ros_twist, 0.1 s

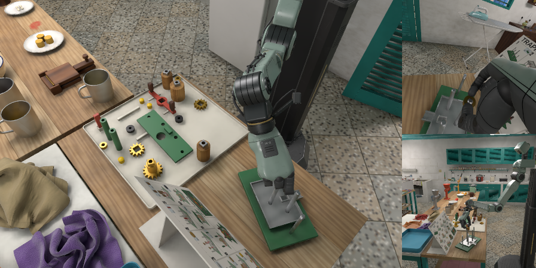R 594 395 170, -23 17 -96, 58 81 0, 8, tips 23 36 129, 24 74 131, 8 54 76, -13 51 67. Base. Camera 991 523 823, -41 -46 -79, -75 66 0

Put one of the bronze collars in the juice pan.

twist: {linear: {x: -0.003, y: -0.002, z: -0.079}, angular: {x: 0.29, y: 0.43, z: -0.04}}
gripper: {position: 0.000}
thumb: {thumb_x: 0.000, thumb_y: 0.000, thumb_z: 0.000}
index: {index_x: 0.000, index_y: 0.000, index_z: 0.000}
middle: {middle_x: 0.000, middle_y: 0.000, middle_z: 0.000}
ring: {ring_x: 0.000, ring_y: 0.000, ring_z: 0.000}
cmd_vel: {linear: {x: 0.000, y: 0.000}, angular: {z: 0.00}}
